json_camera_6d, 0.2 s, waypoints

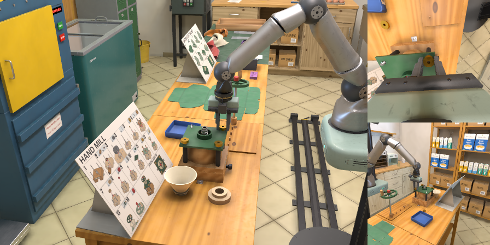R 152 17 1469, 3 89 46, 98 7 -20, 27. Base. Camera 851, -2 -89 -46
{"arm": {"position": [0.152, 0.017, 1.469], "rotation": [0.212, -0.452, 0.866, 0.977, 0.075, -0.199], "gripper": 0.027}, "base": [0.000, 0.000, 0.000]}

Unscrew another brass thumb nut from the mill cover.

{"arm": {"position": [0.152, 0.017, 1.469], "rotation": [0.169, -0.455, 0.874, 0.985, 0.055, -0.161], "gripper": 0.000}, "base": [0.000, 0.000, 0.000]}
